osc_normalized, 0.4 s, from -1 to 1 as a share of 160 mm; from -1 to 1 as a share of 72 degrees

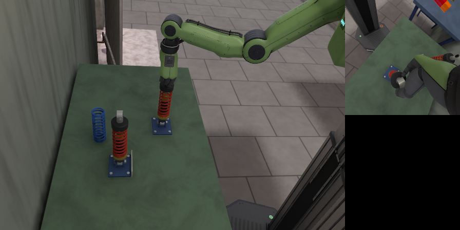R 582 -167 273, 19 -54 -82, -25 79 -57, 24, tips 15 20 124, 15 74 126, 6 43 74, -10 40 66. Base. Camera 436 772 916, 9 -75 -66, -97 -21 11

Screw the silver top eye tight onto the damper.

[-0.013, -0.009, -0.006, 0.001, -0.028, 0.618, 0.64, 0.004, 0.005, 0.000, 0.003, -0.056, 0.001, 0.000, 0.000, 0.000, 0.000, 0.000, 0.000, 0.000, 0.000, 0.000]
